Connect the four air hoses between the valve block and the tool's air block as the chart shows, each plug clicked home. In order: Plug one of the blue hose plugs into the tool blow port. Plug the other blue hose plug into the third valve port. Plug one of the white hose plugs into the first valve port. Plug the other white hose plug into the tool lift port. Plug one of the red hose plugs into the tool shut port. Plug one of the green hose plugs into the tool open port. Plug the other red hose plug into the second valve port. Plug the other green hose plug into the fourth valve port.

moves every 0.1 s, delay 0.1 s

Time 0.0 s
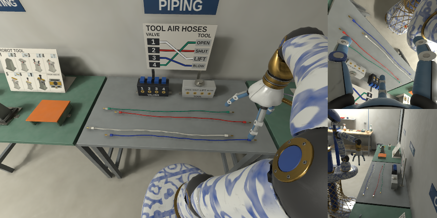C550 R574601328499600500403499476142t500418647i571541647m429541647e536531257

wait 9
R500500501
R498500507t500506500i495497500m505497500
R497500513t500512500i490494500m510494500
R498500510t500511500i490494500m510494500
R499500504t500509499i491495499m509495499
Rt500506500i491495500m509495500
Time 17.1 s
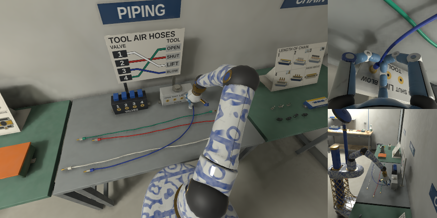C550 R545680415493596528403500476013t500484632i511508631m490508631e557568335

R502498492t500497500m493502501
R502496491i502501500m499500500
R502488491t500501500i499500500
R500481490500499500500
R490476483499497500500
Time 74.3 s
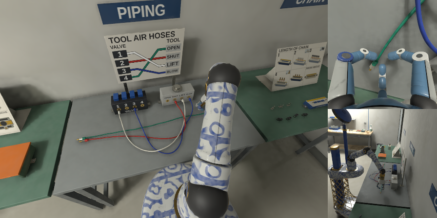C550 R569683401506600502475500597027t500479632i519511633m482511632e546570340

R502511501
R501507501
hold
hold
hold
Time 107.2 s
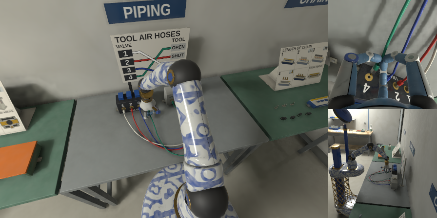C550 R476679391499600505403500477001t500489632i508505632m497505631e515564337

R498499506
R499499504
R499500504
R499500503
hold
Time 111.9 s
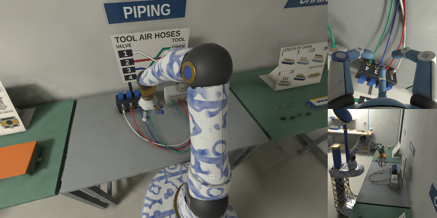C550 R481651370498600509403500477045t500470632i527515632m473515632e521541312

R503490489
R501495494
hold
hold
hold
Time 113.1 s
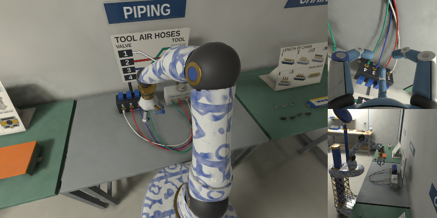C550 R482648366498600505403500476045t500470632i527515632m473515632e522539308

done
